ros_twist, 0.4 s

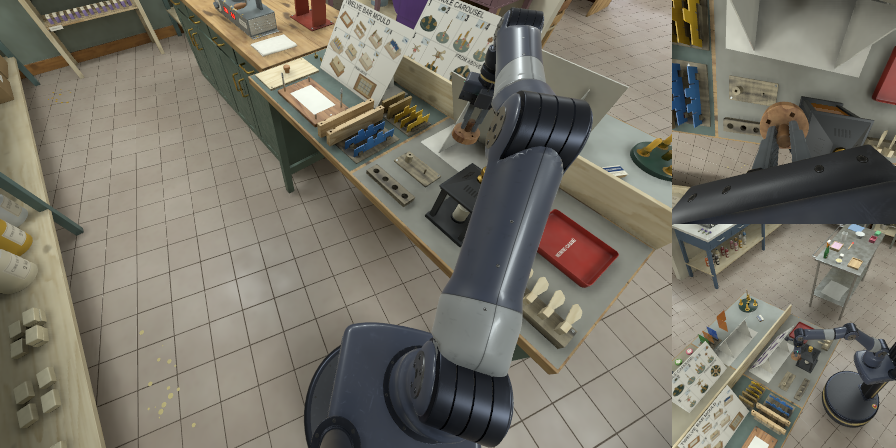R 694 -52 1114, 1 1 -100, -25 -97 -1, 18. Base. Camera 10 168 1590, 53 11 -84, 21 -98 0

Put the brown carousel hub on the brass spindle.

twist: {linear: {x: -0.153, y: -0.199, z: 0.089}, angular: {x: 0.00, y: 0.00, z: -0.70}}
gripper: {position: 0.000}
cmd_vel: {linear: {x: 0.000, y: 0.000}, angular: {z: 0.000}}
